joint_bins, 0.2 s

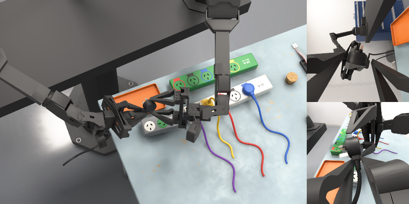R joints 38 30 89 84 38 55, 454 -1 956, 14 89 -44, 95 1 32, 15. L joints 28 56 54 87 93 -37, 455 35 972, -52 -86 -4, 27 -12 -96, 56. Camera 895 -220 2094, -37 21 -91, 46 89 2

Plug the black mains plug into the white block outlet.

128 128 128 128 128 128 19 129 128 130 128 126 127 217
